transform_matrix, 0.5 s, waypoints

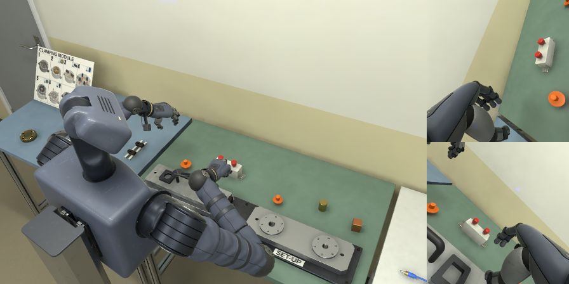R 493 -17 1000, 33 1 -94, 92 23 32, 54, tips 15 13 124, 23 81 126, 6 83 125, -10 40 66, -22 39 60. L 583 315 1053, 27 21 -94, -83 54 -12, 44, tips 15 -17 125, 21 -77 126, 4 -77 126, -13 -77 122, -28 -79 109. Camera -287 -642 2078, 58 47 -67, 59 -80 -6
right matrix: -0.218 0.919 0.328 0.493 0.974 0.225 0.015 -0.017 -0.060 0.323 -0.944 1.000; gripper: 0.054; thumb: 0.015 0.013 0.124; index: 0.023 0.081 0.126; middle: 0.006 0.083 0.125; ring: -0.010 0.040 0.066; little: -0.022 0.039 0.060
left matrix: -0.485 -0.832 0.269 0.583 -0.814 0.542 0.209 0.315 -0.320 -0.118 -0.940 1.053; gripper: 0.044; thumb: 0.015 -0.017 0.125; index: 0.021 -0.077 0.126; middle: 0.004 -0.077 0.126; ring: -0.013 -0.077 0.122; little: -0.028 -0.079 0.109

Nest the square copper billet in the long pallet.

right matrix: -0.233 0.918 0.320 0.531 0.966 0.256 -0.033 -0.127 -0.112 0.302 -0.947 0.987; gripper: 0.043; thumb: 0.015 0.018 0.124; index: 0.023 0.077 0.126; middle: 0.006 0.078 0.125; little: -0.021 0.039 0.060
left matrix: -0.485 -0.832 0.269 0.583 -0.814 0.542 0.209 0.314 -0.320 -0.118 -0.940 1.053; gripper: 0.045; thumb: 0.015 -0.018 0.125
